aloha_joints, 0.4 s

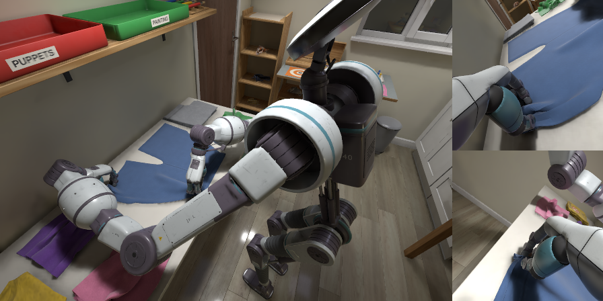R joints 66 13 -72 113 64 -76 -26, 388 234 850, 0 0 -100, -38 93 0, 0, tips 24 53 151, 33 71 154, 6 69 153. L joints 50 46 -11 73 82 -84 -68, 711 501 820, 0 -2 -100, -44 90 -1, 25, tips 22 -37 152, 30 -81 154, 6 -85 154. Torso joints 480. Base. Camera -85 609 1649, 47 -56 -68, -74 -67 4
[0.872, 0.811, -0.185, 1.278, 1.428, -1.466, -1.186, 0.21, 0.022, -0.037, 0.152, 0.030, -0.081, 0.154, 0.006, -0.085, 0.154, 1.154, 0.224, -1.257, 1.979, 1.121, -1.332, -0.452, 0.00, 0.024, 0.053, 0.151, 0.033, 0.071, 0.154, 0.006, 0.069, 0.153, 0.480, 0.000, 0.000, 0.000]

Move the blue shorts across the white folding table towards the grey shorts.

[0.874, 0.805, -0.187, 1.268, 1.428, -1.464, -1.194, 0.00, 0.024, -0.062, 0.144, 0.029, -0.064, 0.149, 0.006, -0.073, 0.152, 1.154, 0.223, -1.256, 1.977, 1.122, -1.333, -0.452, 0.00, 0.026, 0.080, 0.137, 0.029, 0.050, 0.145, 0.006, 0.060, 0.149, 0.480, 0.000, 0.000, -0.001]
